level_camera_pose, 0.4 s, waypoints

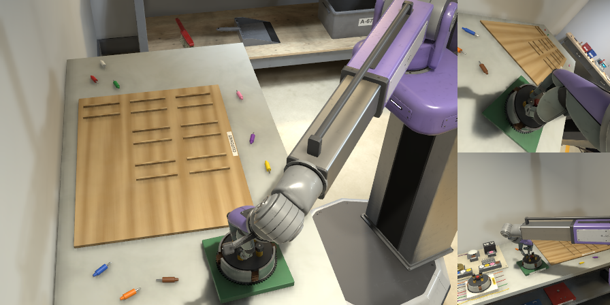R 27 896 708, 0 100 0, -40 0 92, 0, tips 16 34 122, 16 65 123, 7 33 70, -8 29 64, -18 31 56. Base. Camera 1847, 0 67 74, 100 0 0
R507724427500600500460500592000t500500500i500500500m500500500r500500500l500500500 B500500500

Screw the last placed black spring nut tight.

R507723427500600500402500520007t500494500i499504500m500500506r499500504l500501504
